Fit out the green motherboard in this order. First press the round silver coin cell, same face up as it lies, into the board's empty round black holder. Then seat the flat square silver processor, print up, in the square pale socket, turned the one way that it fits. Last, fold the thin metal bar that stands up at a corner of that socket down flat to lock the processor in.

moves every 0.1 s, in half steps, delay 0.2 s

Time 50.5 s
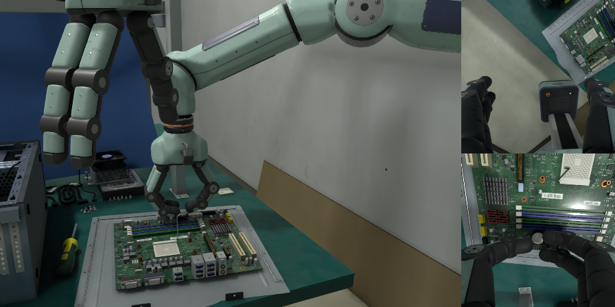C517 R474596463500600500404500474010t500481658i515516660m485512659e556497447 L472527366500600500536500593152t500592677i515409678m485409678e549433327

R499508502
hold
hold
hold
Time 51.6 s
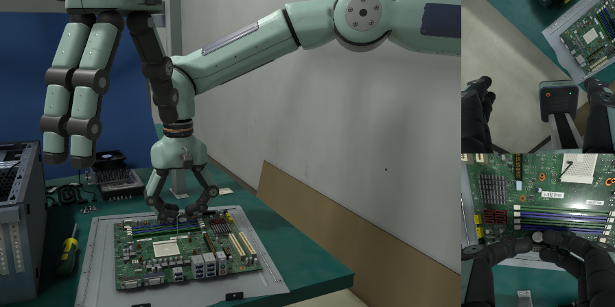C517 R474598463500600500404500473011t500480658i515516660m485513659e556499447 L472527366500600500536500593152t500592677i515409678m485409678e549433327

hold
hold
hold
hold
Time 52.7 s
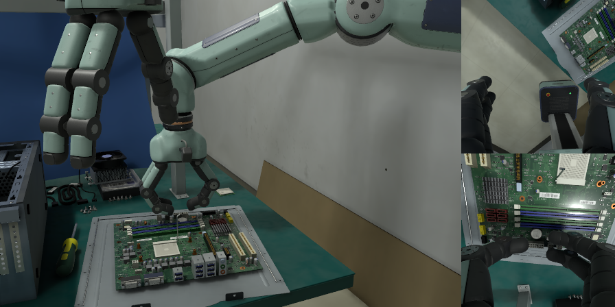C517 R473594463498600500404498473031t500473659i515526660m485526660e557495447 L472527366500600500536500593152t500592677i515409678m485409678e549433327

R469486487495500515500t500489513i500512514m500512514
R470488488495500515500t500492512i500505511m500505511
R478498491497500512500i500504507m500504507
R487510494t500497503i500502503m500502503
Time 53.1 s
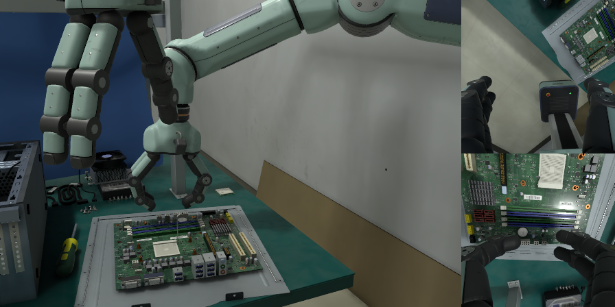C517 R467590460489599497404488474059t500458668i515540669m485540669e558492448 L472527366500600500536500593152t500592677i515409678m485409678e549433327

R495520496t500500501
R498520499t500501500
R499516502
R500512500t500500499
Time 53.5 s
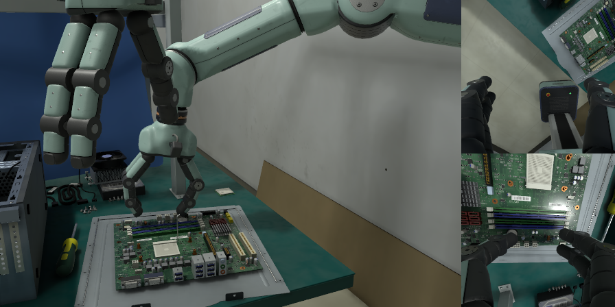C517 R464591458484599495405483474069t500453676i515545676m485545676e558493448 L472527366500600500536500593152t500592677i515409678m485409678e549433327

R500516500t500499500
R500518500t500498500
R500518500499500502500
R500516500t500497501
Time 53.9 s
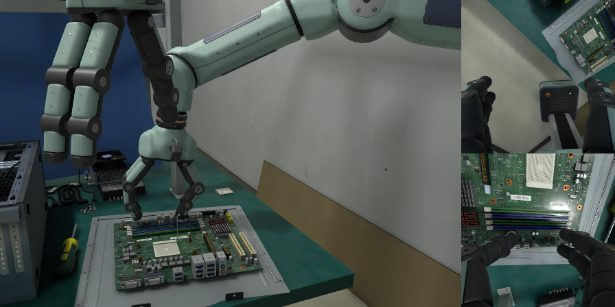C517 R463593458484599495405483474068t500455675i515545676m485545676e557495448 L472527366500600500536500593152t500592677i515409678m485409678e549433327

hold
Rt500496502
hold
R500506500t500502496i500497495m500497495
R500488500t500506489i500493489m500493489
R504470506t500509484i500491485m500491485
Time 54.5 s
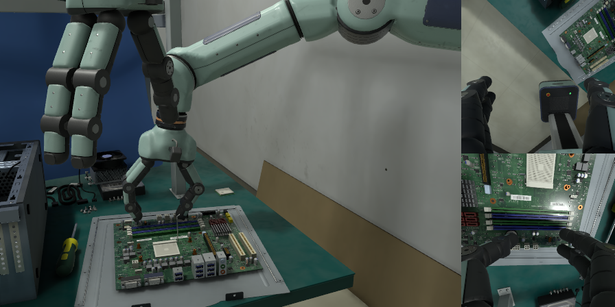C517 R464593458485599496405484474068t500455675i515545676m485545676e557495448 L473527365500600500536500593152t500592677i515409678m485409678e549433327

R513456515501498503500t500509493i500499500m500499500
R525468530501496498500t500507500i500496501m500496501
R539486548501496494500t500496505i500498496m500498496
R553500566502494492500t500496499
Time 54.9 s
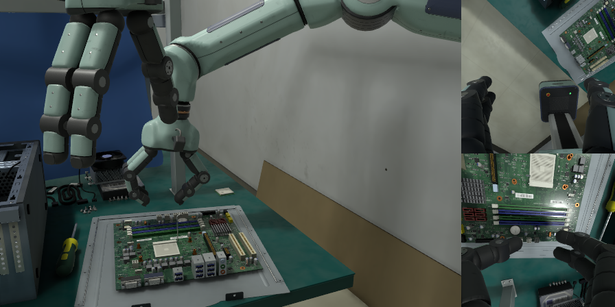C517 R465587460484599496405483473051t500465662i515538667m485538667e559489450 L472527366500600500536500593152t500592677i515409678m485409678e549433327

R561502576502492492500t500498495i500499494m500499494
R565504581503492490500t500504497i500499500m500499500
R566506583503492490500t500510497i500494499m500494499
R563506586504492491500t500500498i500500499m500500499
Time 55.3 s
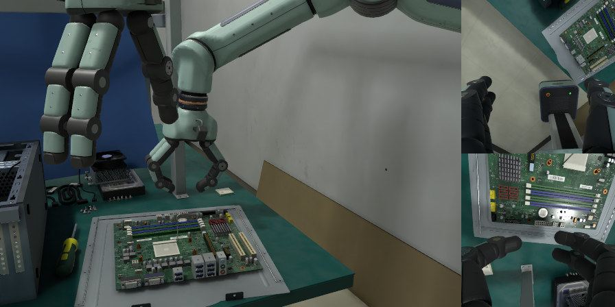C517 R477587475489599496406488468048t500463661i515534661m485534661e563484457 L472527366500600500536500593152t500592677i515409678m485409678e549433327

R559504589504492491500t500499500i500499499m500499499
R553506588504492491500t500496499i500503499m500503499
R545510586503494490500i500502500m500502500
R532516571502494492500t500499499
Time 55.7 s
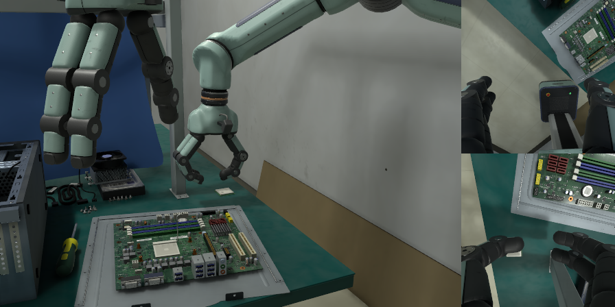C517 R490588493495600498407495462043t500466660i515532660m485532660e569481466 L472527366500600500536500593152t500592677i515409678m485409678e549433327

R521524548
R512530526503498499500
R504532511
R499528502
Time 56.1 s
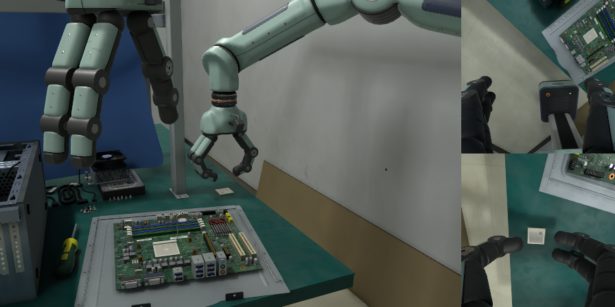C517 R496592506500600499409499459046t500465659i515534660m485534660e571487473 L472527366500600500536500593152t500592677i515409678m485409678e549433327

R498514499
hold
hold
hold
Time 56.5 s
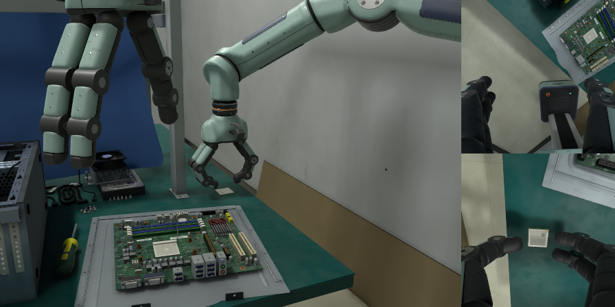C517 R496596507500600500409500459046t500465659i515534660m485534660e570490473 L472527366500600500536500593152t500592677i515409678m485409678e549433327

R499510502
R500520504
R500524504
R499520502
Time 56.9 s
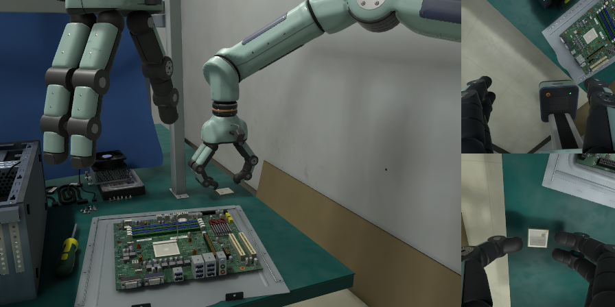C517 R496598507500600500409500459046t500465659i515534660m485534660e570491473 L472527366500600500536500593152t500592677i515409678m485409678e549433327

R500514500
R500512500
R500508500
hold
